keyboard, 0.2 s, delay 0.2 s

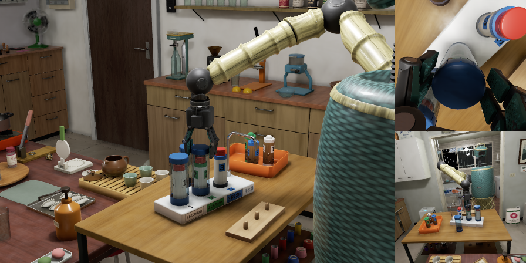R 7 534 1521, 1 100 0, 95 -1 -32, 70. Base. Camera 1616, 0 29 96, 100 1 0

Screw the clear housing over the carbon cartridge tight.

> r1 q23
